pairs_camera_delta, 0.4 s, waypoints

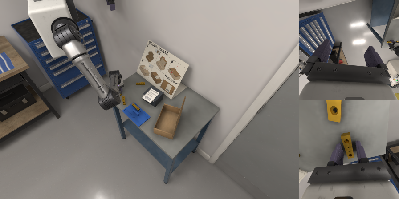R -251 -70 1418, 1 61 79, -86 41 -30, 36. L -314 -763 1438, 1 61 79, 39 73 -56, 94. Base. Camera 1949, -1 -61 -79

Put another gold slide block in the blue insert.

R: position x=+1 y=+0 z=-1 rotation rx=+0.0 ry=-0.2 rz=-0.3 grip=-26 | base forward=+0 left=+0 turn_left=+0.0
